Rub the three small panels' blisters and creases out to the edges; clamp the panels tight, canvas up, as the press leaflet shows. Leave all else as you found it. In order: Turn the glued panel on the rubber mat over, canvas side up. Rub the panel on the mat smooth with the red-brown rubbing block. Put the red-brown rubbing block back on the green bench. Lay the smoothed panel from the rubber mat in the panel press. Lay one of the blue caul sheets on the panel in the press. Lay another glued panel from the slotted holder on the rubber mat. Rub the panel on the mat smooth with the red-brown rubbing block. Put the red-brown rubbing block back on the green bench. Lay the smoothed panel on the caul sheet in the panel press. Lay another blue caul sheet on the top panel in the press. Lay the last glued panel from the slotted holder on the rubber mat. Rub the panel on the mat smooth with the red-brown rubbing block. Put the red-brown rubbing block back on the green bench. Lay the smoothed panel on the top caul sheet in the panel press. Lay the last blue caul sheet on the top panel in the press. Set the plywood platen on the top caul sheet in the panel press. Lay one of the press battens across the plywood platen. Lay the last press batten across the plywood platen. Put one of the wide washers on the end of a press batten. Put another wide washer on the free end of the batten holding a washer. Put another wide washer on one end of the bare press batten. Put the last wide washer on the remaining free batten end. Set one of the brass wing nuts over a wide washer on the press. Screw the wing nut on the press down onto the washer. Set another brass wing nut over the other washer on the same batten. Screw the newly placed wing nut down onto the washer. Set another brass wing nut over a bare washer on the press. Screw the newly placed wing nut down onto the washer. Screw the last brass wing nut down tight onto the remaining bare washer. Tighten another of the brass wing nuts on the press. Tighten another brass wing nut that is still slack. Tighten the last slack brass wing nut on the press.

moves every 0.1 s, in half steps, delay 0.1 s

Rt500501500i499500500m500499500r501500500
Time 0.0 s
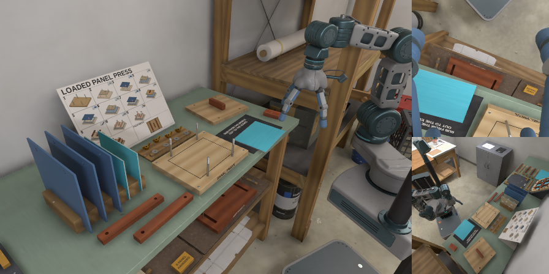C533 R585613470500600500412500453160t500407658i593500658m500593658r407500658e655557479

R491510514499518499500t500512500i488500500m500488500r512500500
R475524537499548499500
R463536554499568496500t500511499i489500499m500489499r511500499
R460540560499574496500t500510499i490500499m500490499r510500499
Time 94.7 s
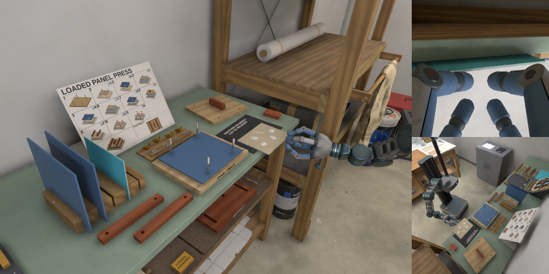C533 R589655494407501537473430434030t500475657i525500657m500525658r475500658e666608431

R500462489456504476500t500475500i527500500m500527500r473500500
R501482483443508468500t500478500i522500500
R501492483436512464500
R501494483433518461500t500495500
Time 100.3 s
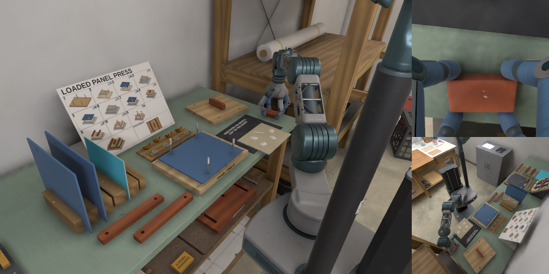C533 R584661560500600500477500597068t500457658i544500658m500544658r456500658e585583489

Rt500515494i477500491m500476491r525500490
Rt500524490i464500484m500463483r537500482
Rr537500483
R500500500
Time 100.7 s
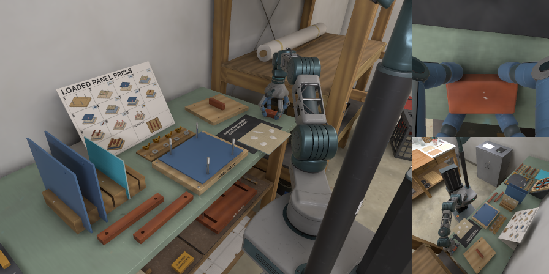C533 R584661560500600500477500597062t500460656i541500657m500541657r459500657e585583489

Ri465500485
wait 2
R500478497
R497458494
R492460477500502500500
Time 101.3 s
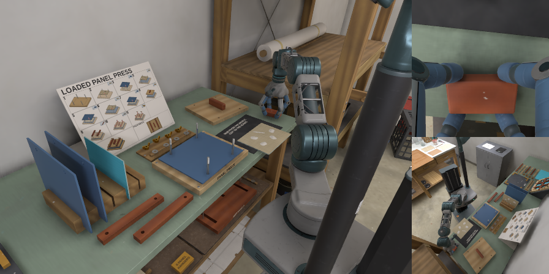C533 R584658560500600500477500597062t500460656i541500657m500541657r459500657e585583489

R484476460
R478490438500504500500
R473496424500506500500
R469496414500506500500
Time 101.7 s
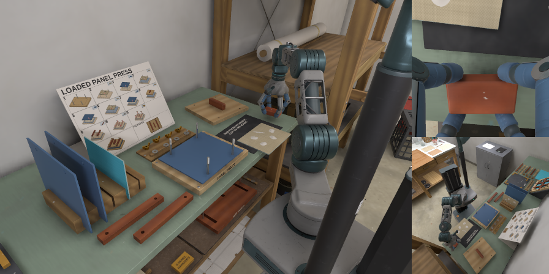C533 R581654550500600501480499598062t500460656i541500657m500541657r459500657e584574481

R465496407499506501500
R462498398497508500500
R461498391497508500500
R461498388497508500500e501466411
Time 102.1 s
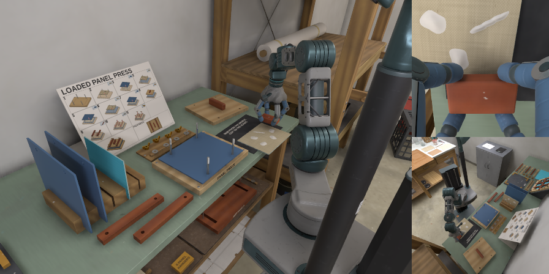C533 R573654527500600501486499599062t500460656i541500657m500541657r459500657e582561460

R463500390499508501500
R480516406
R497532426497502500500
R507536461497502500500
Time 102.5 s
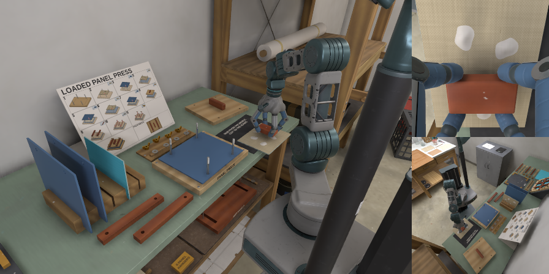C533 R568656509500600501489499599062t500460656i541500657m500541657r459500657e583557447

R506526489
R501514501
hold
hold
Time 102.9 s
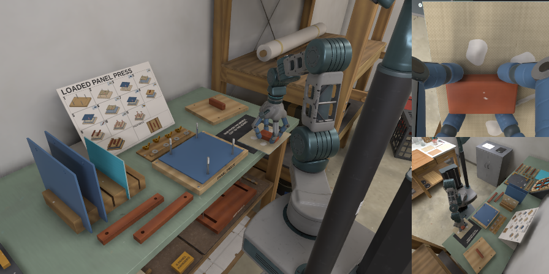C533 R569660506500600501490499600062t500460656i541500657m500541657r459500657e584557446

R507508510
R515508519
R529508533
R537508542
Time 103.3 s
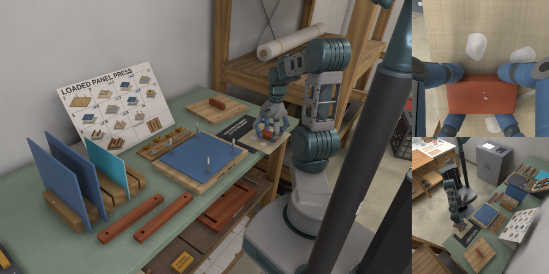C533 R571660509500600500490500599062t500460656i541500657m500540657r460500657e584558448

R539508548
R541508549
R541508549
R540506545
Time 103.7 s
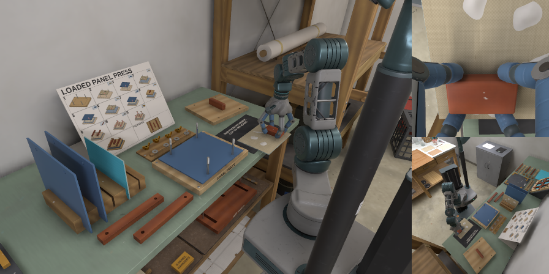C533 R579660518500600500490500599062t500460656i541500657m500540657r460500657e586560456

R529496531
R509486513
R469486482
R434492453
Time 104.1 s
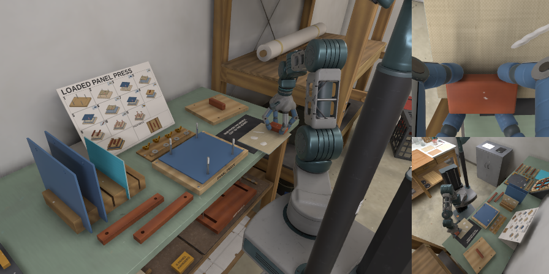C533 R580658521500600500490500600062t500460656i541500657m500540657r459500657e586560456

R418500439
R424504442
R450512462t500522492i465499484r536499484
R478518482
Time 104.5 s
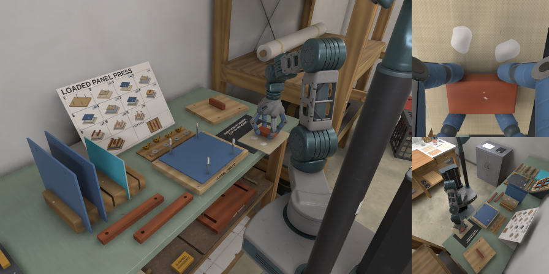C533 R566659509500600501490499600062t500460656i541500657m500540657r459500657e581558448

R490514490
R485508481
R473508468
R463508458i465499485r536499484e498496480
